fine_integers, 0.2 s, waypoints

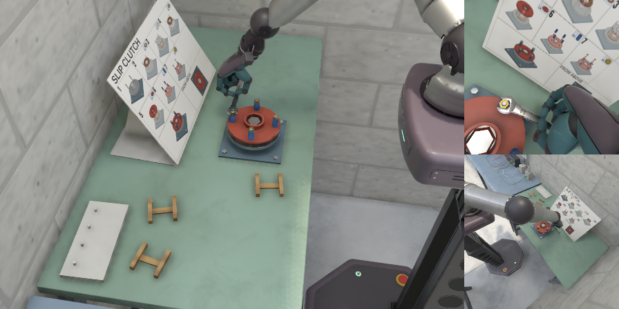R 532 -268 949, -22 7 -97, 97 -7 -22, 0, tips 18 40 103, 19 57 108, 7 45 62, -10 43 56, -22 42 51. Base. Camera 360 815 1875, 12 -68 -73, -99 -17 0
53178,-26820,94884,-21570,-19908,1659,0,1848,4002,10345,1925,5659,10805,662,4521,6235,-1012,4308,5602,-2189,4208,5088,0,0,0

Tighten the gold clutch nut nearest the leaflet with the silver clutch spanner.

52816,-26770,94989,-22029,-19462,1529,0,1830,3962,10405,1984,5245,10538,659,4523,6226,-1061,4264,5661,-2153,4208,5077,-3,0,-1
